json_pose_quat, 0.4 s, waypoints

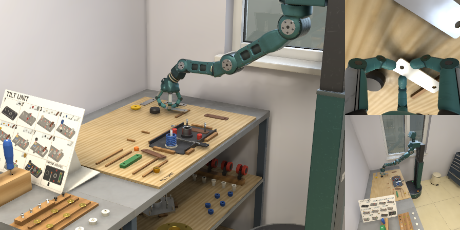R 702 -47 799, 6 5 -100, -99 -9 -7, 34, tips 0 -23 135, 23 13 136, -23 13 136. Base. Camera -613 2077 1629, 49 -81 -33, -85 -52 0
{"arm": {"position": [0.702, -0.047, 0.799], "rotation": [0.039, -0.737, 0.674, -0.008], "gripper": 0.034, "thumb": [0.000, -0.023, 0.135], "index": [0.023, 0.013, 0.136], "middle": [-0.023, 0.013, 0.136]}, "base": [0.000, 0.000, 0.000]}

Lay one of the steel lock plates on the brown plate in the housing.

{"arm": {"position": [0.698, -0.038, 0.833], "rotation": [0.044, -0.807, 0.588, -0.018], "gripper": 0.019, "index": [0.019, 0.011, 0.134], "middle": [-0.019, 0.011, 0.134]}}
